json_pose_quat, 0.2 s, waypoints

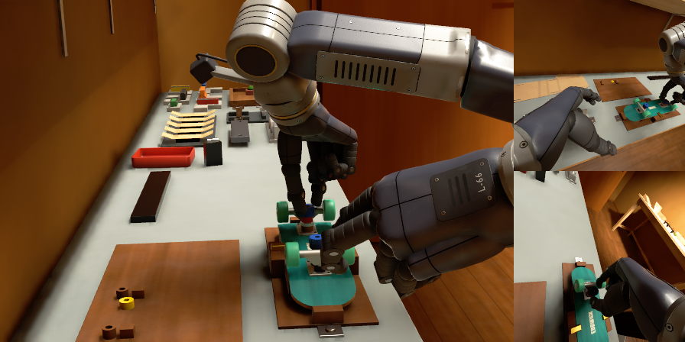R 496 -162 64, 0 -1 -100, -46 -89 1, 13, tips 15 27 124, 15 67 125, 6 43 74, -10 40 66, -21 39 59. L 406 152 121, 10 -70 -70, -99 -14 0, 91, tips 15 6 124, 24 -100 125, 6 -101 125, -10 -40 66, -21 -39 59. Base. Camera 459 704 331, 11 -96 -26, -99 -11 -3
{"right": {"position": [0.496, -0.162, 0.064], "rotation": [0.003, 0.971, -0.239, 0.000], "gripper": 0.013, "thumb": [0.015, 0.027, 0.124], "index": [0.015, 0.067, 0.125], "middle": [0.006, 0.043, 0.074], "ring": [-0.010, 0.040, 0.066], "little": [-0.021, 0.039, 0.059]}, "left": {"position": [0.406, 0.152, 0.121], "rotation": [0.254, 0.696, -0.605, 0.290], "gripper": 0.091, "thumb": [0.015, 0.006, 0.124], "index": [0.024, -0.100, 0.125], "middle": [0.006, -0.101, 0.125], "ring": [-0.010, -0.040, 0.066], "little": [-0.021, -0.039, 0.059]}, "base": [0.000, 0.000, 0.000]}

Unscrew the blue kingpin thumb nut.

{"right": {"position": [0.496, -0.162, 0.062], "rotation": [0.003, 0.971, -0.239, 0.001], "gripper": 0.007, "thumb": [0.016, 0.031, 0.124], "index": [0.015, 0.063, 0.125], "middle": [0.006, 0.043, 0.073], "little": [-0.021, 0.039, 0.058]}, "left": {"position": [0.407, 0.152, 0.120], "thumb": [0.015, 0.007, 0.124], "little": [-0.021, -0.039, 0.060]}, "base": [0.000, 0.001, 0.000]}
